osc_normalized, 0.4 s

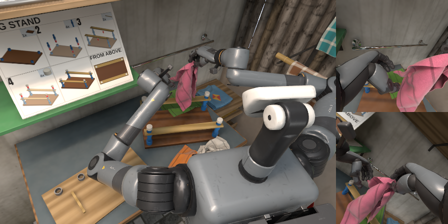R 602 -51 1194, 39 17 -90, 83 36 43, 0, tips 16 55 119, 25 67 124, 6 69 123, -14 66 121. L 638 49 1098, 18 -70 -69, -97 -24 -1, 45, tips 17 -16 123, 26 -77 125, 6 -78 124, -15 -78 121. Base. Camera -156 284 1730, 67 -20 -71, -23 -97 7

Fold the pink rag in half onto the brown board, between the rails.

[0.002, 0.006, 0.001, 0.000, 0.000, 0.000, 1.00, 0.000, 0.000, 0.000, 0.000, 0.000, 0.000, 0.000, 0.000, 0.000, 0.000, 0.000, 0.000, 0.023, -0.083, -0.001, 0.000, 0.000, 0.000, 0.06, 0.000, 0.000, 0.000, 0.000, 0.000, 0.000, 0.000, 0.000, 0.000, 0.000, 0.000, 0.000, -0.001, 0.000, -0.002]
